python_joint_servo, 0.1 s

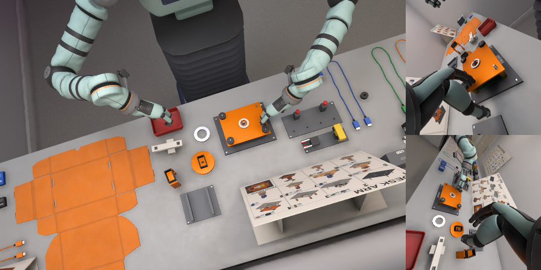R joints 36 56 -14 121 109 -100 24, 425 -200 243, -1 0 -100, 53 85 -1, 30, tips 13 18 105, 18 61 105, 4 60 105. L joints 42 51 -48 98 98 -64 -17, 456 145 66, 0 0 -100, -27 96 0, 63, tips 13 -2 105, 18 -77 105, 5 -78 105. Torso joints 280. Base. Camera 854 -46 1124, -36 -5 -93, 26 95 -15
right.servo_j([0.629, 0.972, -0.251, 2.112, 1.906, -1.739, 0.424])
right.gripper.move(0.030)
right.move_thumb(0.013, 0.018, 0.105)
right.move_index(0.018, 0.061, 0.105)
right.move_middle(0.004, 0.060, 0.105)
left.servo_j([0.730, 0.883, -0.845, 1.712, 1.702, -1.113, -0.293])
left.gripper.move(0.063)
left.move_thumb(0.013, -0.002, 0.105)
left.move_index(0.018, -0.077, 0.105)
left.move_middle(0.005, -0.078, 0.105)
torso.move(0.280)
base.move(0.000, 0.000, 0.000)

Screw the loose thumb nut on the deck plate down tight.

right.servo_j([0.632, 0.969, -0.254, 2.104, 1.905, -1.741, 0.420])
right.move_thumb(0.013, 0.017, 0.105)
right.move_index(0.018, 0.061, 0.106)
left.servo_j([0.751, 0.872, -0.836, 1.635, 1.758, -1.131, -0.355])
left.gripper.move(0.062)
left.move_index(0.018, -0.076, 0.105)
left.move_middle(0.003, -0.075, 0.105)
